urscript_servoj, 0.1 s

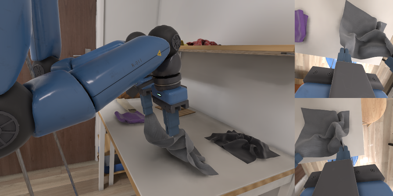R joints -22 -10 126 -6 -103 20, 387 -113 144, 25 0 -97, 0 -100 0, 3. L joints -33 -5 121 -8 -104 30, 391 49 143, 25 0 -97, 0 -100 0, 2. Torso joints 704. Base. Camera 134 -460 336, 43 87 -25, 90 -42 8
servoj([-0.3900, -0.1814, 2.2072, -0.0989, -1.7933, 0.3553]) # right
rq_move(248) # right
servoj([-0.5751, -0.0926, 2.1174, -0.1367, -1.8126, 0.5243]) # left
rq_move(249) # left
set_torso([0.704])
set_base([0.000, 0.000, 0.0000])

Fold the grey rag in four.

servoj([-0.4385, -0.1736, 2.2541, -0.1278, -1.8111, 0.3899]) # right
rq_move(250) # right
servoj([-0.5580, -0.1155, 2.1942, -0.1603, -1.8274, 0.5023]) # left
set_base([0.000, 0.000, 0.0001])
